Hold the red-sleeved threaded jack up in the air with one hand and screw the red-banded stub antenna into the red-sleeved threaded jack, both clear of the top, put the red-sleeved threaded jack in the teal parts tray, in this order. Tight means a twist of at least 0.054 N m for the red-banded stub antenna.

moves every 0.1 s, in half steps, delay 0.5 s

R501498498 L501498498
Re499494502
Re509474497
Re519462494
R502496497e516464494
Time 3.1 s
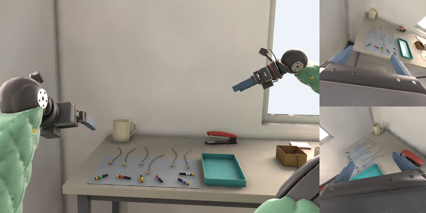C509 R571531545419550531541510590110e722569537 L443545448517547586598486489110e442612317

Re511468495
Re509474497
Re508472496
Re507478497
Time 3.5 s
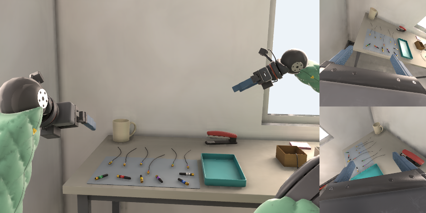C509 R571531545419550531542510590110e726563536 L443545448517547586598486489110e442612317

Re507480497 L501496496
Re504480498
Re503482499
Re500484500
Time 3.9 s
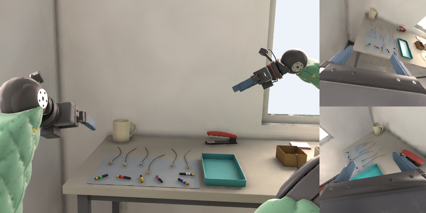C509 R571531545419550531542511590110e729556534 L443545448517548586598485489110e442612317

Re502488501
Re502486501 L501496498
Re501486503
hold
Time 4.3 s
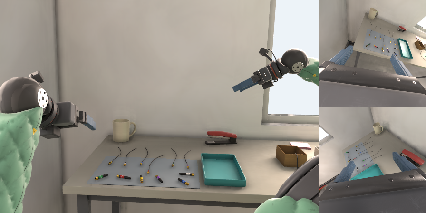C509 R571531545419550531542510590110e732550532 L443545448517547586598486489110e442612317

Re498494503
hold
hold
hold
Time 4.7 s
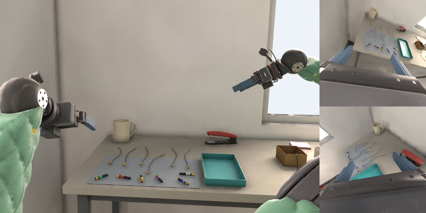C509 R571531545419550531542511590110e733547531 L443545448517548586598486489110e442612317

hold
R487498494505498496489 L508504513498496499489
R475500490512496494477 L517510529496492499477
R466504489517494490500 L523516540493488500500
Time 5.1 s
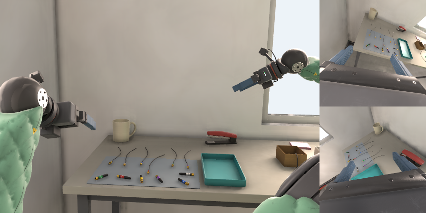C509 R571531545419550531541511590110e734546531 L443545448517547586598486489110e443612317

R468506490521492488478 L526518543491484499483
R469504488524490487500e450502533 L529520542490482498500e485496546
R470502487525490488489 L528520541490482498488e488498552
R470502487525488488500 L528520541490482498500e488498555
R468504487524486490489 L528518541491482499489e492498558
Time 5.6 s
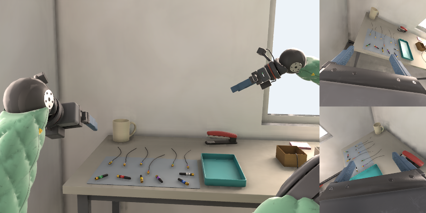C509 R567531544420551533540504592088e728547536 L445547453513550586599485493087e441611320

R468504487523486492500 L526520540491482499500
R469504486523486494488 L524518536491480499489
R469504486523484494500 L522518535491480499500
R469504486521482495500 L523518533491482499500
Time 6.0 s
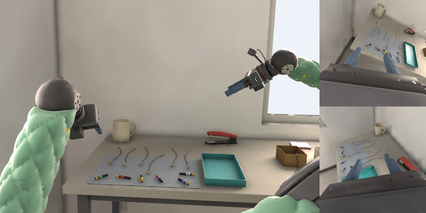C509 R560533542423552536532484593065e718547542 L451552462503556583598483508064e438609330

R467504484519480496500 L523520533491482499500
R467506484519478496500 L522520532493480500500
R467504484519478496500 L520518531493480500500
R467504484518476498500 L519518528492480502500
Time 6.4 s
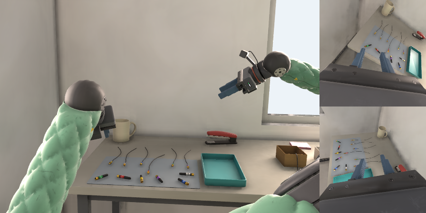C509 R553535539422551536521466592042e711548546 L456557471492562578596483523042e437609342

R468506483517476497500 L518516527492480502500
R468508483517474497500 L516518526493480500500
R467508482514472497500 L516516523496480499500e500488542
R467508482514472497500 L516518523494480501500e490470532
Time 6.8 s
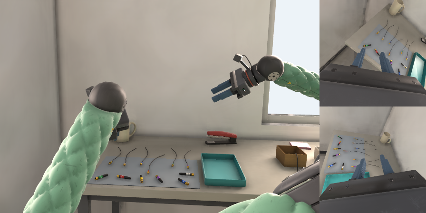C509 R546536537418548532505452587042e705550548 L460562479481567572591485538042e437609354

R469508481513470495500 L514516522494480501500e485458529
R469508481513470495500 L514516519494480501500e485458529
R469508481511468495500e470502511 L512514518494480501500e487458530
R470512479512468494500 L512516518494480501500e488458531
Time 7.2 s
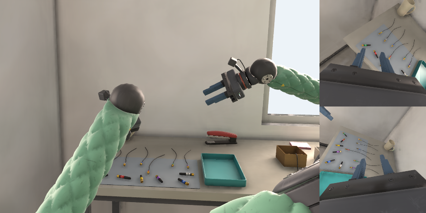C509 R538539534414547522488441580042e701552550 L464566486471571565584487552042e437608365

R472512481512468494500 L511514515496480502500e489458529
R472514481510466492500 L511514512496480502500e491462528
R472514481511466491500 L509514511496480502500e494460533
R474516482511466491500 L509514511496480502500e494460530
